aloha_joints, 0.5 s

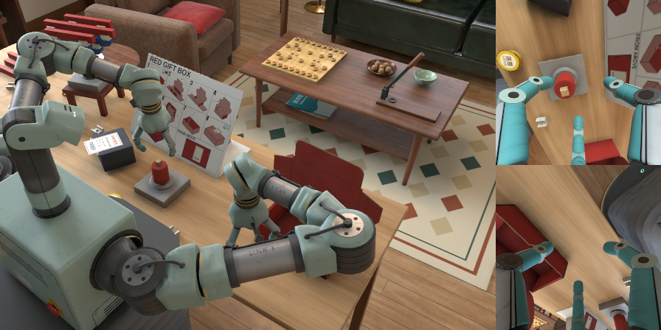R joints 105 51 -101 136 -119 100 122, 370 -211 887, 9 -1 -100, -38 92 -4, 86, tips 0 -51 147, 44 25 147, -44 25 147. L joints 118 40 -119 112 -108 87 64, 488 217 908, 13 7 -99, 92 37 15, 86, tips 0 51 147, 44 -25 147, -44 -25 147. Torso joints 267. Base. Camera -237 -649 1806, 60 44 -67, 59 -81 0
[2.053, 0.697, -2.079, 1.956, -1.892, 1.525, 1.109, 0.60, 0.000, 0.051, 0.147, 0.044, -0.025, 0.147, -0.044, -0.025, 0.147, 1.837, 0.882, -1.771, 2.380, -2.085, 1.752, 2.124, 0.60, 0.000, -0.051, 0.147, 0.044, 0.025, 0.147, -0.044, 0.025, 0.147, 0.267, 0.000, 0.000, 0.000]

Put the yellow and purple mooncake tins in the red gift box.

[2.053, 0.697, -2.079, 1.956, -1.892, 1.525, 1.109, 0.61, 0.000, 0.052, 0.147, 0.044, -0.025, 0.147, -0.044, -0.025, 0.147, 1.837, 0.882, -1.772, 2.381, -2.087, 1.752, 2.125, 0.61, 0.000, -0.052, 0.147, 0.044, 0.025, 0.147, -0.044, 0.026, 0.147, 0.267, -0.019, 0.157, 0.018]
